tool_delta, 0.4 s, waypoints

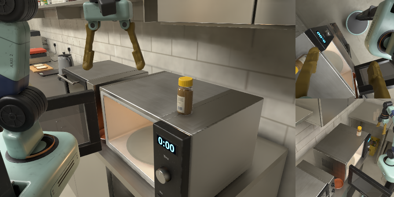R -76 103 459, 0 100 0, -99 0 12, 100. Camera 1468, -1 37 93, 100 3 0

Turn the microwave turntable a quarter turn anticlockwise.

R500500537
